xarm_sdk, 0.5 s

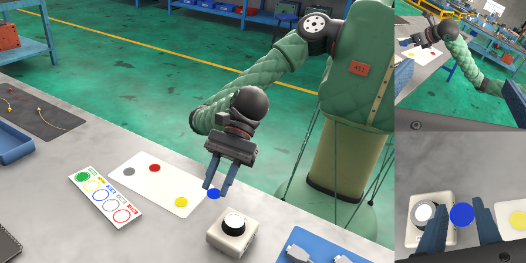R 906 -179 99, 76 6 -65, 8 -100 0, 31. L 609 166 284, 26 -96 -7, -94 -27 21, 110. Camera 1366 61 588, -70 -45 -55, -56 83 4
right.set_servo_cartesian([906.4, -179.2, 98.8, 180.0, -49.2, 4.5])
right.set_gripper_position(239)
left.set_servo_cartesian([608.7, 165.6, 283.5, 108.9, -77.4, -3.2])
left.set_gripper_position(850)

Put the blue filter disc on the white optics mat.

right.set_servo_cartesian([874.0, -294.6, 57.4, 179.9, -48.6, -3.6])
right.set_gripper_position(192)
left.set_servo_cartesian([608.8, 164.5, 283.6, 109.1, -77.5, -3.4])
